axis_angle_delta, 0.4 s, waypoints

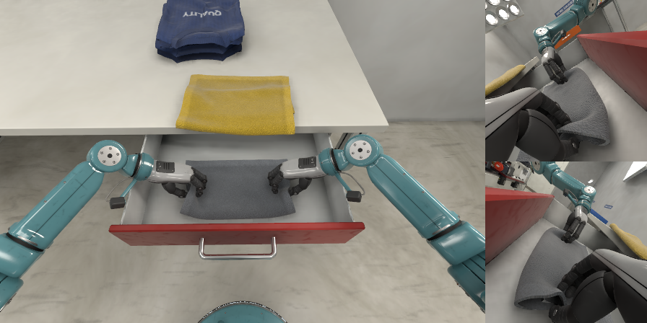R 469 -107 680, -8 24 -97, 22 95 21, 23, tips 15 27 124, 21 64 126, 4 65 125. L 458 134 680, -7 -24 -97, -25 94 -22, 11, tips 16 -37 121, 20 -61 124, 4 -65 124. Base. Head 0 56. Camera 186 0 1239, 56 0 -83, 0 -100 0

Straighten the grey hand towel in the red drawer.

right position: 0.0 0.4 -0.2; rotation: 0.88 0.32 -0.34 1.0; gripper: 0.2; thumb: 0.0 0.6 0.0; index: 0.0 -0.7 -0.1; middle: 0.0 -0.7 0.0
left position: 0.1 -0.5 0.0; rotation: -0.99 0.05 -0.09 0.7; gripper: 0.0; thumb: 0.1 -0.6 -0.1; index: 0.0 0.7 -0.1; middle: 0.0 0.4 0.0
base: 0.0 0.0 0.0
head: 0.0 -0.2
